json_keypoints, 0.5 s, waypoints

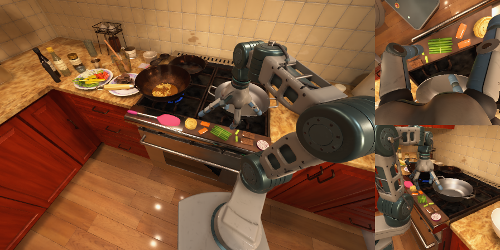R 439 -30 1065, 0 0 -100, 100 1 0, 93, tips 0 -55 157, 123 0 139, 0 56 157, -123 0 139. Base. Camera 16 160 1529, 63 -2 -78, -3 -100 0
{"arm": {"points": [438.9, -30.0, 1184.9, 382.2, -30.7, 1065.0, 495.1, -30.0, 1064.8], "thumb": [0.0, -55.5, 157.1], "index": [123.3, 0.0, 138.8], "middle": [0.0, 56.4, 157.3], "ring": [-123.3, 0.0, 138.8]}, "base": [0.0, 0.0, 0.000]}

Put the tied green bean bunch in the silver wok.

{"arm": {"points": [425.3, -10.4, 1142.1, 377.8, 22.7, 1022.1, 472.4, -43.8, 1022.1], "thumb": [0.0, -57.5, 157.1], "index": [124.3, 0.0, 137.8], "middle": [0.0, 57.4, 157.4], "ring": [-124.3, 0.0, 137.8]}, "base": [0.2, 0.0, 0.000]}
